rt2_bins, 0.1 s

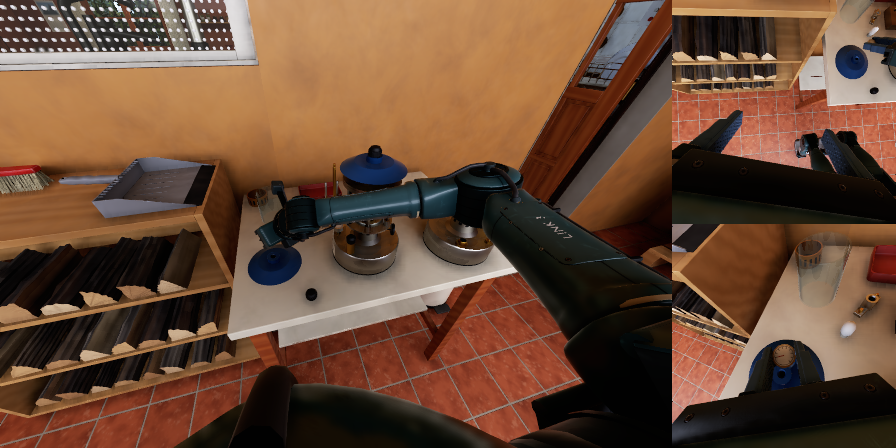R 572 43 89, 62 38 -69, 51 -86 -1, 28. L 320 379 292, 41 -11 -91, -26 -97 0, 110. Base. Camera 112 -20 488, 75 -18 -64, -23 -97 0

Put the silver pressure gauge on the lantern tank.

0 114 117 134 128 128 128 212 128 128 128 128 128 128 0 128 128 128
